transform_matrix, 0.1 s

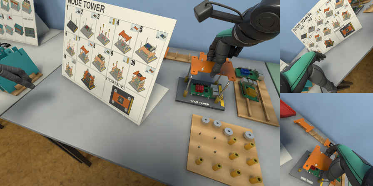R 543 -180 127, 1 1 -100, 98 -21 1, 53, tips 15 13 124, 24 81 125, 6 81 125, -10 42 56, -22 42 51. L 383 372 123, 0 0 -100, -88 48 1, 96, tips 15 12 123, 21 -106 124, 4 -106 125, -13 -107 122, -28 -104 102. Base. Head 5 34. Camera 197 8 381, 66 7 -75, 8 -100 -2
right matrix: 0.205 0.979 0.013 0.543 0.979 -0.205 0.013 -0.180 0.015 0.010 -1.000 0.127; gripper: 0.053; thumb: 0.015 0.013 0.124; index: 0.024 0.081 0.125; middle: 0.006 0.081 0.125; ring: -0.010 0.042 0.056; little: -0.022 0.042 0.051
left matrix: -0.475 -0.880 -0.004 0.383 -0.880 0.475 0.003 0.372 0.000 0.005 -1.000 0.123; gripper: 0.096; thumb: 0.015 0.012 0.123; index: 0.021 -0.106 0.124; middle: 0.004 -0.106 0.125; ring: -0.013 -0.107 0.122; little: -0.028 -0.104 0.102
base: 0.000 0.000 0.000
head: 0.085 0.595

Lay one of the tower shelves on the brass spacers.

right matrix: 0.205 0.979 0.009 0.542 0.979 -0.205 0.019 -0.177 0.020 0.005 -1.000 0.125; gripper: 0.038; thumb: 0.016 0.022 0.123; index: 0.023 0.076 0.125; middle: 0.006 0.076 0.124
left matrix: -0.475 -0.880 -0.004 0.383 -0.880 0.475 0.003 0.371 0.000 0.005 -1.000 0.123
